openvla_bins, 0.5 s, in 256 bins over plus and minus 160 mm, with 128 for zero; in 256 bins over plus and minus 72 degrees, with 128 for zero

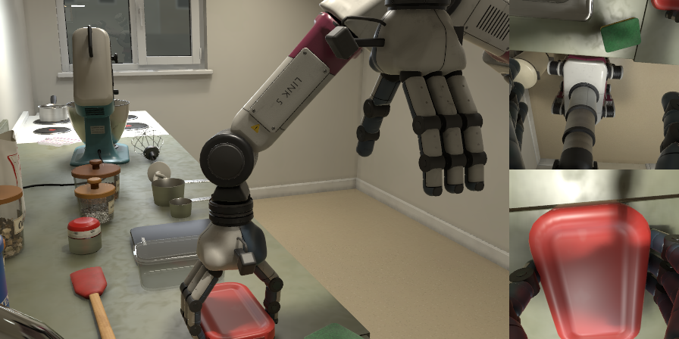R -30 212 706, 1 98 19, -94 7 -32, 92, tips 0 -57 145, 23 53 147, 0 53 147, -23 53 147. L 155 -12 518, 0 97 26, -33 -24 91, 126, tips 0 76 145, 23 -74 147, 0 -74 147, -23 -74 147. Camera 415, 0 -97 -26

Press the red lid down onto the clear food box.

127 89 122 126 100 124 156 128 128 128 128 128 128 128 128 128 128 128 128 128 128 128 128 128 128 255 128 128 128 128 128 128 128 128 128 128 128 128
